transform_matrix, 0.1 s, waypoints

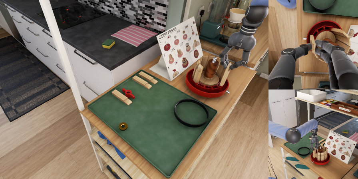R 647 -505 211, 3 2 -100, 96 27 3, 5, tips 0 -14 176, 15 13 178, -15 13 178. Base. Camera 296 295 736, 61 -38 -69, -53 -85 -1
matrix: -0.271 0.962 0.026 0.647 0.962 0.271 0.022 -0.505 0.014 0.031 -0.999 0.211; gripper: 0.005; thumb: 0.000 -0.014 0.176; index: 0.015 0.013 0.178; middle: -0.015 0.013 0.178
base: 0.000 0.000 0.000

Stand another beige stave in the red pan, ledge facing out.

matrix: -0.222 0.974 0.037 0.662 0.975 0.222 0.017 -0.522 0.009 0.040 -0.999 0.200; gripper: 0.000; thumb: 0.000 -0.002 0.170; index: 0.015 0.003 0.174; middle: -0.015 0.003 0.174
